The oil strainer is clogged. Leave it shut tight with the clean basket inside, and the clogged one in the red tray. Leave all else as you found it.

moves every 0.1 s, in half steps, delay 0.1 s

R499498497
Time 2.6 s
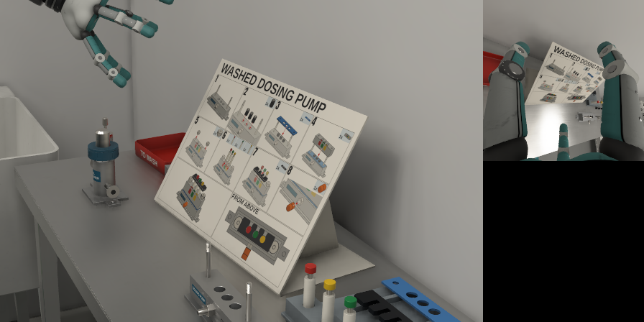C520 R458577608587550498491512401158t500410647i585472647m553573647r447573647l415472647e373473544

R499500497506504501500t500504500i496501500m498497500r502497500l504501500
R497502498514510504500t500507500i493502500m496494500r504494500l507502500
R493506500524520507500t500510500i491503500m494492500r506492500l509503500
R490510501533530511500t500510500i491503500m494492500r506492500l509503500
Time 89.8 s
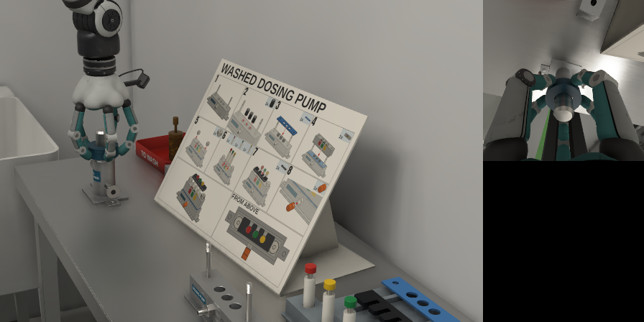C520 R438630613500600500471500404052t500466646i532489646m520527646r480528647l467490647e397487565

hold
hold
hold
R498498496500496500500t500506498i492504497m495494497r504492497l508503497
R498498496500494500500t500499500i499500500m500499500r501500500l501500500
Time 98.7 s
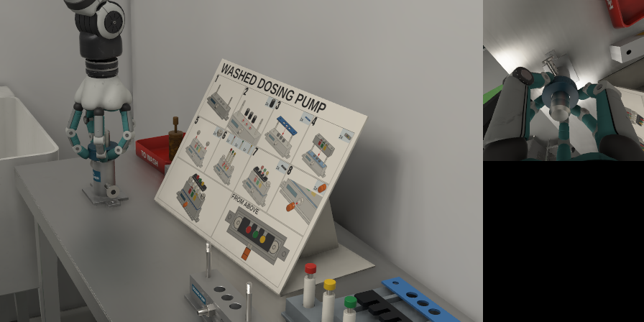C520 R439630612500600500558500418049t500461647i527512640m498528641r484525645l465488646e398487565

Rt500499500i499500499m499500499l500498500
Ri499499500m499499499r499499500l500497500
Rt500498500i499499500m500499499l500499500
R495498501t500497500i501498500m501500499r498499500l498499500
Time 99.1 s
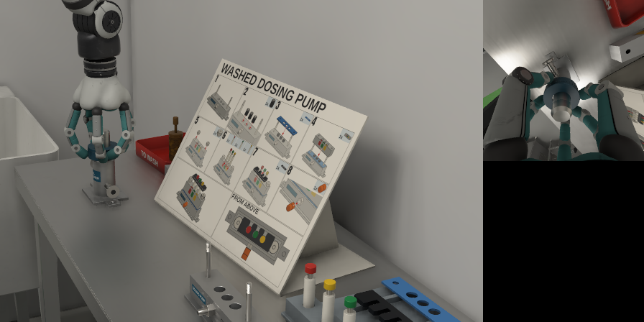C520 R439630613501600501555500417054t500460647i529514640m498532641r484529646l464487647e397487565

R495486501t500494500i507491502m509503502r493503500l493498500
R495468501t500491500i516482504m521508504r488509499l491498500
R496440500503502499500t500490500i521474505m531510504r486513499l489498500
R498420496504504498500t500489500i520480503m527512503r490512500l489497500
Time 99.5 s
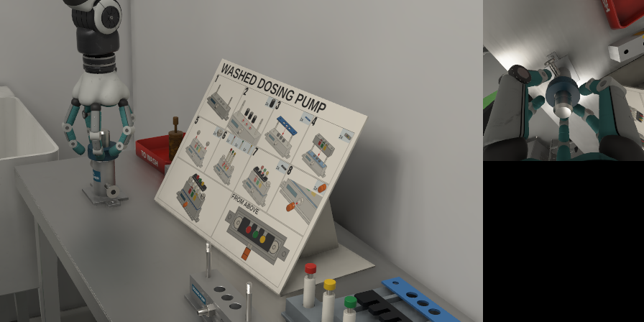C520 R438627613501600501555500417066t500454647i536505642m507536643r477532646l458485647e395486563

R497416493512504491500t500489500i513486502m516508502r493510501l489497500
R497420493520502482500
R495426492525500478500t500497500i502497501l496499500
R496432495525500478500
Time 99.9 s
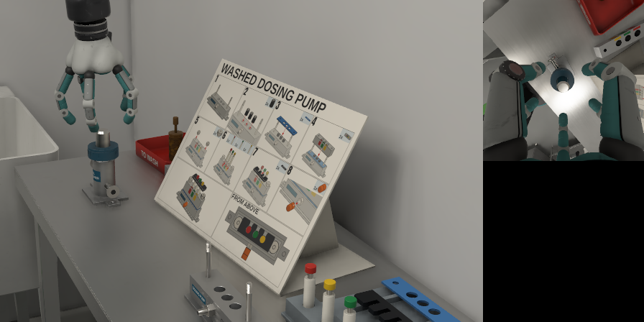C520 R438610613508599510553504415099t500441647i555484646m533547647r466545647l446482647e385477551

R496436495524500480500t500502500
R496440495523500481500i499499500
R499454495519500484500
R499468495513500489500
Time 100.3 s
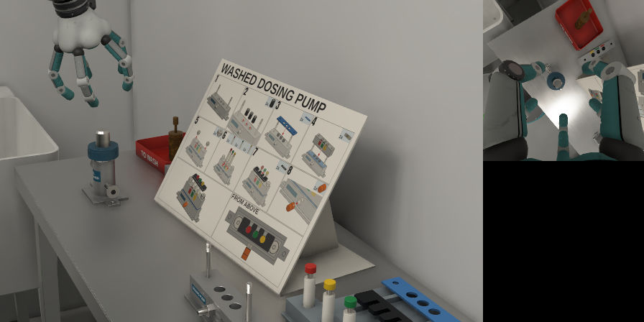C520 R437596613523593528554511417100t500442647i556483647m533547647r466546647l445482647e372472536

R499484497506500494500
R501494498
hold
hold
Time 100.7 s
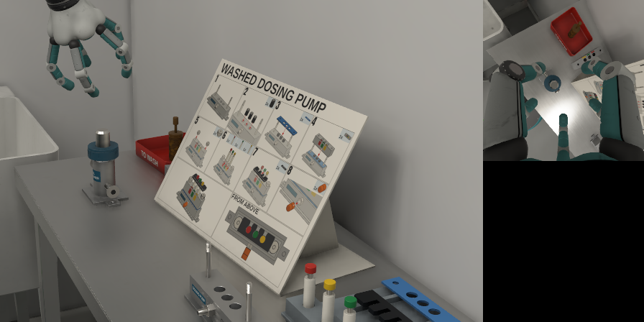C520 R437592613529590533555513417099t500442647i555482647m533547647r466546647l445482647e368471531

hold
hold
hold
hold
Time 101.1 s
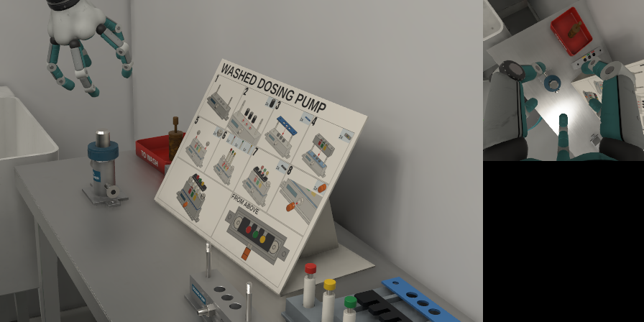C520 R438591613529590533555513417099t500442647i555482647m533547647r466546647l445482647e368471531

hold
hold
hold
hold
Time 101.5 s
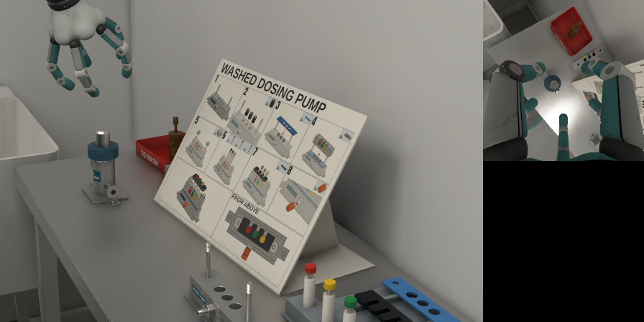C520 R438591613528590533555513417099t500442647i555482647m533547647r466546647l445482647e368471531

done
